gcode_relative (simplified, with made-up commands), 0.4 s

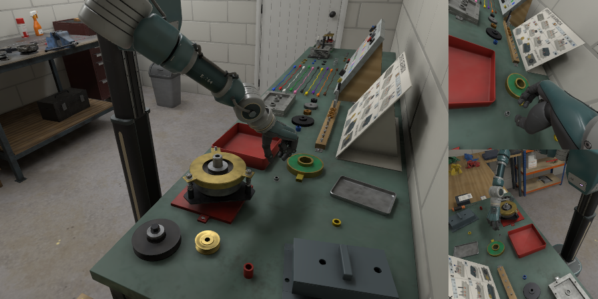R 540 -139 85, 2 4 -100, 61 79 4, 22, tips 15 28 124, 24 65 125, 6 65 125, -10 40 66, -22 39 60. Base. Camera 713 -848 534, -37 78 -51, 91 42 -2

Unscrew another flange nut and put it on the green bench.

G91 G1 X-2.6 Y-0.7 Z13.1 A-0.3 B0.7 C-8.5 S21.8
